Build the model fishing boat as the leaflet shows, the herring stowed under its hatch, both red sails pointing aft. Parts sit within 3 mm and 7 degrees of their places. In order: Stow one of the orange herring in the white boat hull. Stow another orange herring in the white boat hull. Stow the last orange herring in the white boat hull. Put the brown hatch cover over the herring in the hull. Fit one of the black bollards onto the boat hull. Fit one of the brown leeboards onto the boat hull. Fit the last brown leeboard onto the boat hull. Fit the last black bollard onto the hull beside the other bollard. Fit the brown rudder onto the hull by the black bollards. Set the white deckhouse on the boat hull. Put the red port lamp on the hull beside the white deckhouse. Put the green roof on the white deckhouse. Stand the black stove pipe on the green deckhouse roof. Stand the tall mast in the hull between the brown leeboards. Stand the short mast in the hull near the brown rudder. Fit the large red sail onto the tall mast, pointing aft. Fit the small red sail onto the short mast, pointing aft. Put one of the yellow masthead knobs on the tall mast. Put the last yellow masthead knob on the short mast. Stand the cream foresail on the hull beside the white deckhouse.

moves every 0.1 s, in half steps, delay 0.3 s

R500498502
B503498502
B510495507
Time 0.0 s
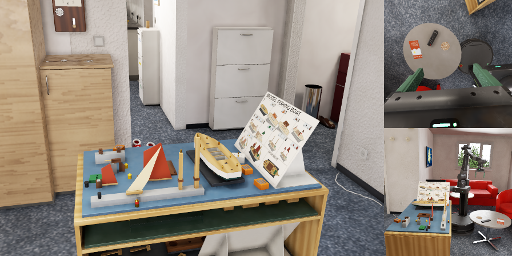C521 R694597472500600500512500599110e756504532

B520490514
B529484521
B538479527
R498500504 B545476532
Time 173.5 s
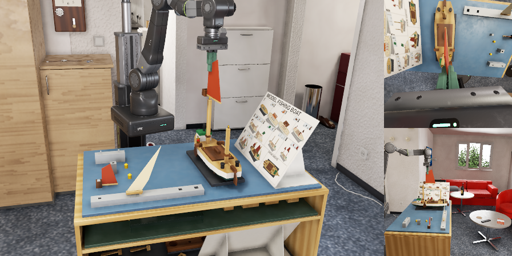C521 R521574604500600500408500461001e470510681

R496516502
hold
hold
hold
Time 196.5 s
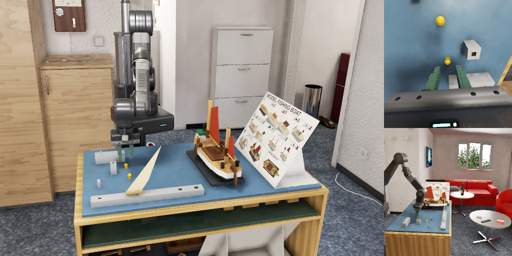C521 R435665593495598520403500474033e449534636

hold
hold
R503498502
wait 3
R500508504
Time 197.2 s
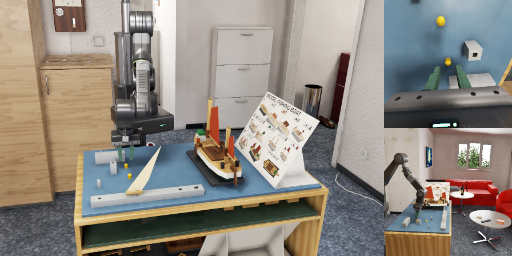C521 R436666593495598520403500474033e449534635

R499520506
R497530505
R498534503
R501526503
R501516503
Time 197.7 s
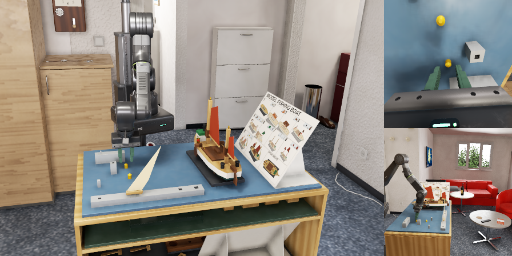C521 R436669593495598520403500474033e449536634

R501508503
hold
hold
R499498502500500500467
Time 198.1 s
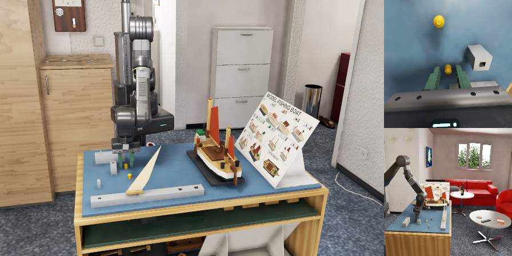C521 R435675594495598520403500474033e450539631

hold
hold
hold
hold
hold
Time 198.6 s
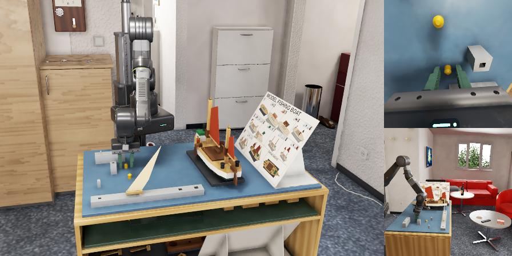C521 R435675594495598520403500474033e449540631

hold
hold
R503482502
R508464502
R523446508
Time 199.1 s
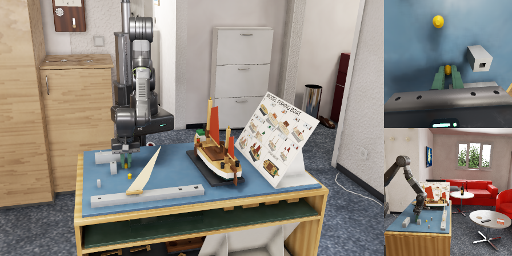C521 R435675594495598520403500474014e449540631

R541432512
R563418515
R575412518500498500500
R582412522
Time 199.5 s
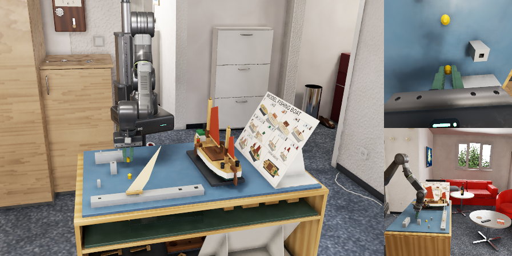C521 R438668594495598520403500474014e450535635

R585416521
R587418522500498500500
R589418521
R589418521
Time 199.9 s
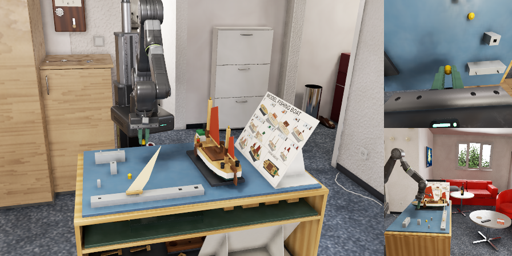C521 R456647598494598520404499474014e457524649

R588420523503498499500
R591422522
R593424523501498498500
R593426523
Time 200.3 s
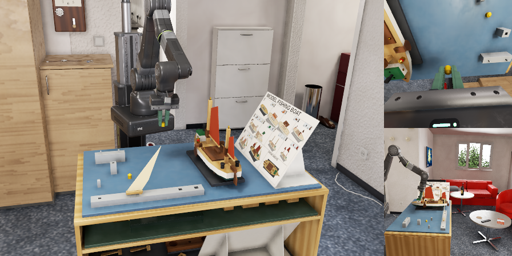C521 R476629602494598519404499472014e463516662

R593428523500498500500
R594430521
R591436522501498498500
R580448521
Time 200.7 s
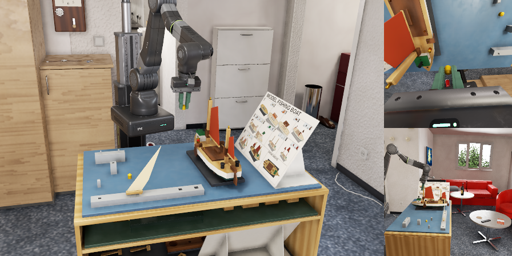C521 R497612607493598520404499471014e468513671

R566462517
R550482513
R533502510500498500500
R515516506
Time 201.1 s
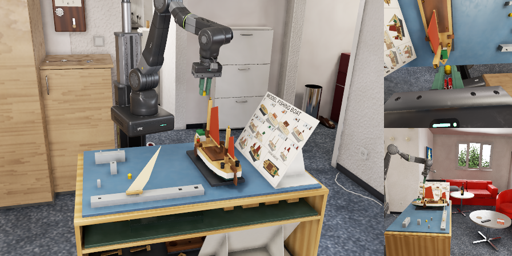C521 R516599612493598520405500470014e473513675

R503522502
R497514501
R497504501
hold
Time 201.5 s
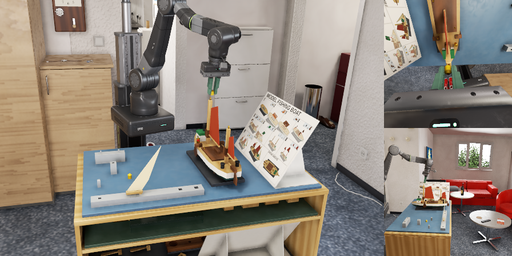C521 R523600613493598520405499469014e477515675

hold
hold
hold
R495498501
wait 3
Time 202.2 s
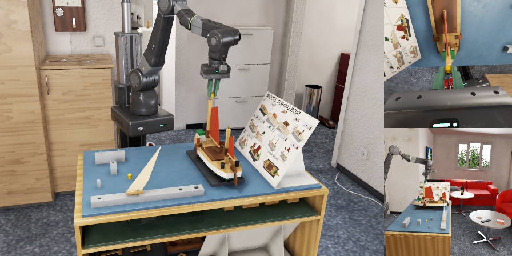C521 R523602613493598520405499469014e478515675

hold
R497500505502500501500
R494500510504500500500
R493500512504500500500
R495502509
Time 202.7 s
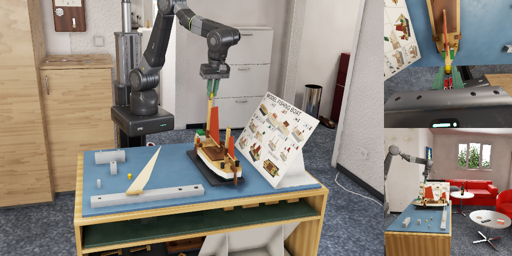C521 R522602613493598520405499469014e478515675

R499504506502500501500
R498508503
R499510502
R497510501
